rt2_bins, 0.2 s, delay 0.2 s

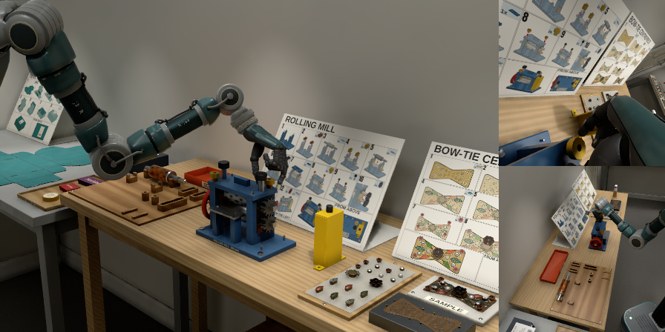R 253 -659 163, -26 -2 -97, 5 -100 0, 23, tips 15 21 125, 15 73 126, 6 43 74, -10 40 66, -22 39 60. Base. Camera -1206 -813 648, 95 13 -29, 14 -99 0

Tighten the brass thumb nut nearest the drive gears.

0 128 128 128 128 128 128 226 128 130 128 128 126 128 128 128 128 128 128 128 128 128 128 128 128 128
